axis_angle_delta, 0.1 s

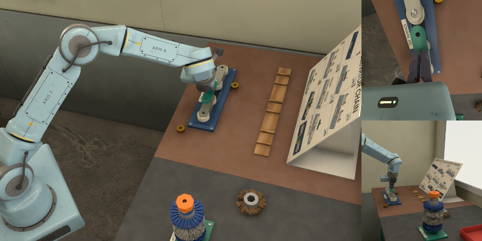R 720 18 96, 31 26 -91, 64 -77 0, 4. Base. Camera 245 -832 1056, 26 61 -75, 87 -49 -10

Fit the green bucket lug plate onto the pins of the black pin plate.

position: 2.5 2.2 -0.4; rotation: -0.65 0.28 0.71 1.4; gripper: 0.0
base: 0.0 0.0 0.0
